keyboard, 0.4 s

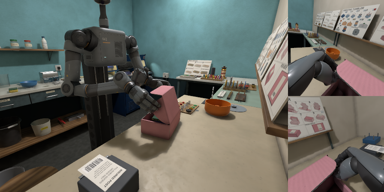R 55 226 584, 78 62 0, 6 -7 -100, 0, tips 19 41 123, 25 61 125, 6 56 126, -13 49 119. L 146 227 760, 45 63 -64, -85 7 -52, 0, tips 19 -40 123, 24 -59 126, 6 -54 125, -13 -48 120. Base. Camera 1204, 0 30 96, 100 1 0

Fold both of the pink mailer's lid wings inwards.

R> a18 f26 w8 k5 q3 l8 x1 L> a17 f27 w9 k4 e3 l9
